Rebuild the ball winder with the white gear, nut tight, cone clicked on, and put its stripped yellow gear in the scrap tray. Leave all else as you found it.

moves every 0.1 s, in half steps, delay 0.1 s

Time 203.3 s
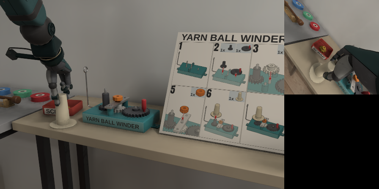C516 R439560455500600500519500598027t515518624i515576625m506543574e425450362

Rt500505500i500496500
Rt500504500i500496500
Rt500504500i500496500
Ri500496500
Rt500501500i500499500
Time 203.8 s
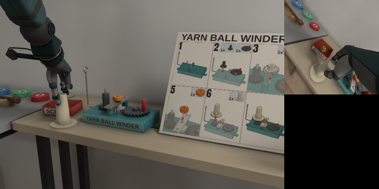C516 R439560455500600500519500598018t515524624i515571625m506543574e425450362

Rt501506499i501494499m500500498
Rt501511498i501489498m500500497
Rt501512497i501488497m500500497
R500496500t501513497i501487497m500500497
R500484500t501513497m500500497
R504468501500502500500m500500497
R508454501m500500497
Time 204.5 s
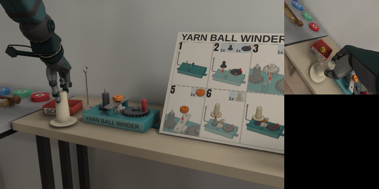C516 R439558455500600500519500598016t515525624i515569625m506543569e425450361

R518442504500504500500
R528432509498506499500m500500497
R544426515498508499500
R559428518500510500500
R573436522500514500500i502487497m500501498
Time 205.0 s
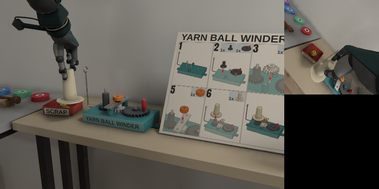C516 R448538458500600500525500597016t515525624i515569625m506543565e425447353

R582448525500514500500
R582466525500514500500
R575484521500512500500
R560504516501508498500
R543522510501506498500
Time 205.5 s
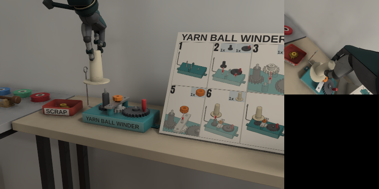C516 R466530464499600499535501594017t515525624i515569625m506544563e430449357

R525526506
R512520502
hold
R501506498
hold
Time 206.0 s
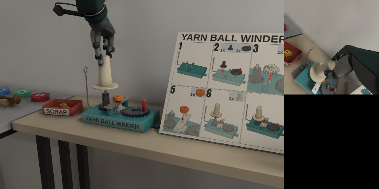C516 R471534465500600500537500593017t515525624i515569625m506544563e433451361

R500502500
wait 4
R499502497
R499504497
R499506497
R498508499
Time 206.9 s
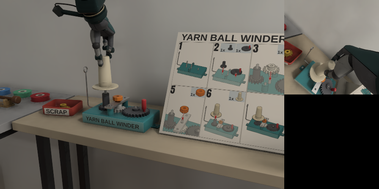C516 R471534465500600500537500593017t515525624i515569625m506544563e433451360

R500510500
R500512500
R503512499
R503512499
R502512501
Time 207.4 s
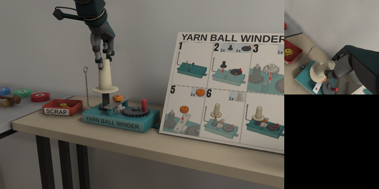C516 R471537465500600500537500593017t515525624i515569625m506544563e433451361

R502510501
hold
hold
hold
R500506500t501522494i503479494
R500510500t502532488i505469488
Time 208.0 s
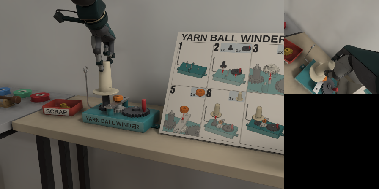C516 R471538465500600500537500593017t515525624i515569625m506544563e433452362

R500514500t503533487i505469487
R500518500t503533487i505468487
R500522500
R500526500
R503528499
